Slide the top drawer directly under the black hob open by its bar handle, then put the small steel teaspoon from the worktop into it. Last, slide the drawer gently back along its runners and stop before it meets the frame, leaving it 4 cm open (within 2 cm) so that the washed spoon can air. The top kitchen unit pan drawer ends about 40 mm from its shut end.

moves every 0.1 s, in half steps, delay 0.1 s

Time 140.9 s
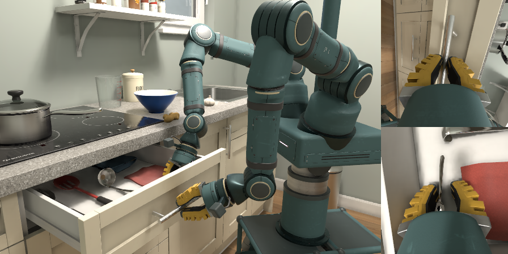C514 R486600466467582453418500557026e505493539 L495595421411543517462411527008e543490407

R500490500
R500478500
R500458500
R500440500
R501422498
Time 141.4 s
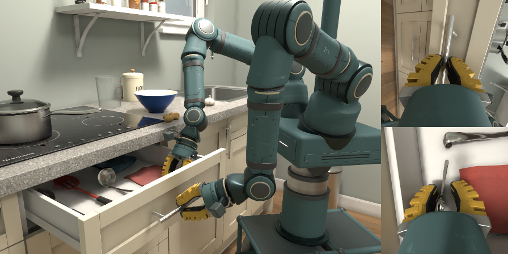C514 R486592466467582453418500558025e507485540 L495595421411543517462411527008e543490407

R502410501
R512412508
R522416517e555412505
R534420530e558416517
R545424538502500501540e559422534
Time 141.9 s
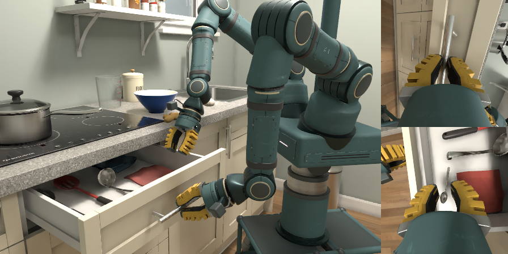C514 R490569469467582452418500557025e521462542 L495595421411543517462411527008e543490407

R552430546502500501540e560428542
R554434547501500498540
R551440544501500498540
R545448538500500500540
R532464525500500500540
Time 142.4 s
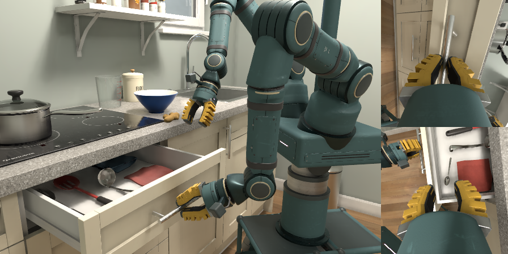C514 R503553481467582453418500558051e534447552 L495595421411543517462411527008e543490407

R518478514501500498523
R508490507
hold
R500502500
hold
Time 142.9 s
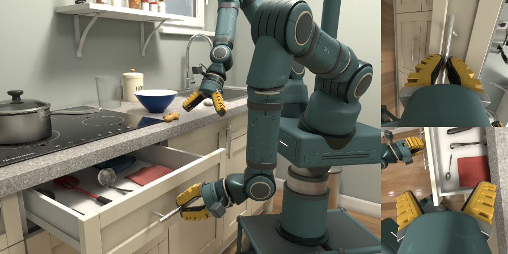C514 R506548484467582453418501558087e541442555 L495595421411543517462411527008e543490407

hold
hold
L498506499
L492506506
L481506515
L465506524
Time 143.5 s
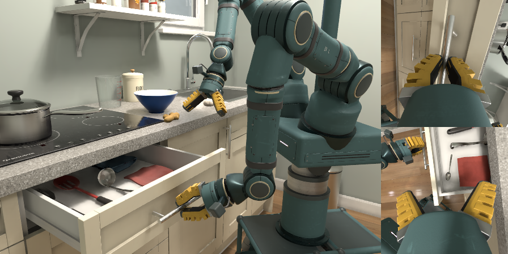C514 R507548483467582453418500558087e541442555 L494595422412544516461412527009e542490408

L451506535
L445504539
L440504542
L440506542
L440504542
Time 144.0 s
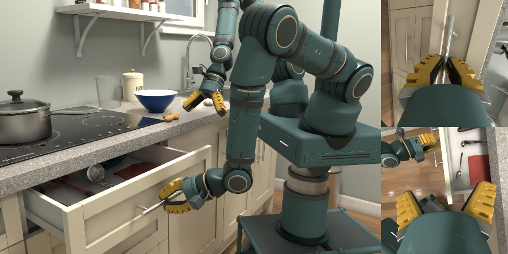C514 R507548484467582453418500558087e541442555 L482595430412544516461412527009e537491413

L440506542
L438506543
L438504541
L440504542
L441506540e475510538
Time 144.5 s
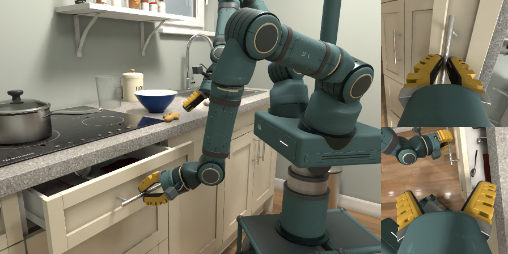C514 R507548484467582453418500558087e541442555 L465595442412544516461412527009e530493423

L444506537e475514538
L450504532
L457504528
L464504522
L472506516
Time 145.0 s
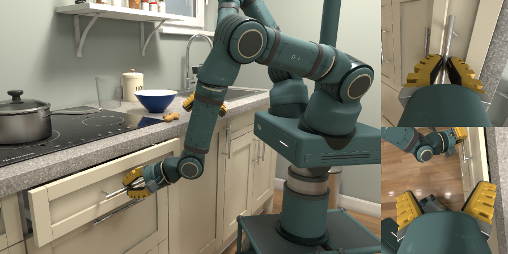C514 R507548484467582453418500558087e542442555 L454595450412544517461412527009e525495431

L479506512
L485506508
L488506505
hold
hold
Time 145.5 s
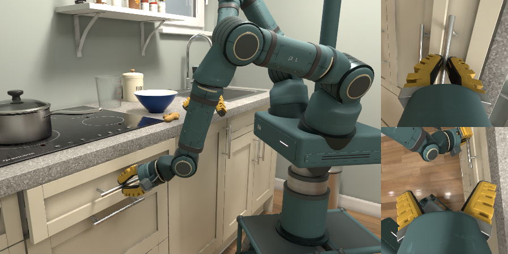C514 R507548484467582453418500558087e542442555 L451595452412544517461412527009e524496432

hold
L496504501500500500533
L498504499
hold
hold
hold
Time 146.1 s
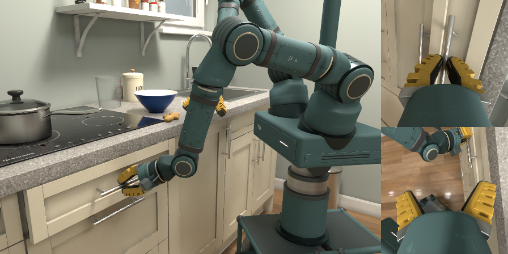C514 R506548484467582453418500558087e542442555 L451595452412544517461412527025e524496432

L500500500
L508496501
L518492497
L532484493
L543476491500500500540
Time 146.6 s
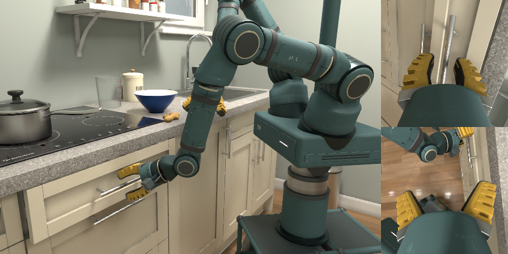C514 R506548483467582453418500558087e542442555 L455594452412544517461412527040e525494431

L554466490500500500540
L561456488500500500540
L565446487500500500540
L565440487500500500540
L561436488500500500527
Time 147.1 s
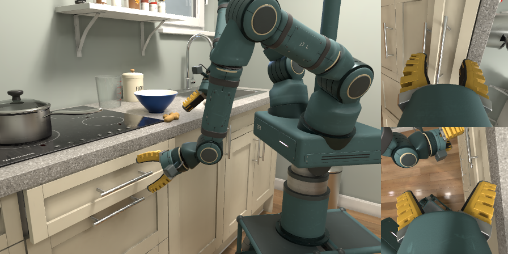C514 R506548483467582453418501558087e542442555 L469583449412544516461412527072e532483427

L549444491
L535460495
L522474497
L509488497
L503496499
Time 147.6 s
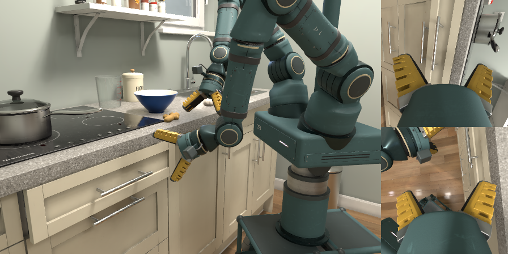C514 R506548484467582453418500558087e542442555 L480571447412544516461412527087e542469424

hold
hold
hold
hold
hold
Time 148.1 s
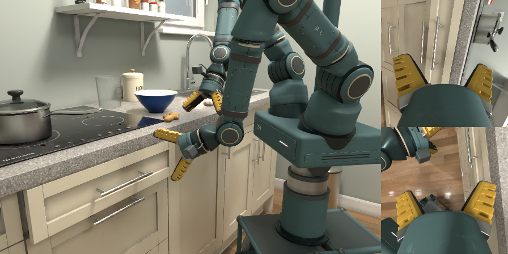C514 R506548483467582453418500558087e542442555 L480571447412544517461412527087e542469424

hold
hold
hold
hold
hold
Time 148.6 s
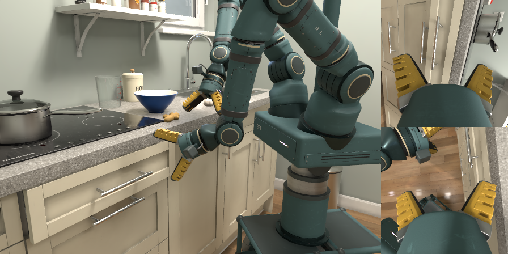C514 R506548483467582453418500558087e542442555 L480571447412544517461412527087e542469424

done
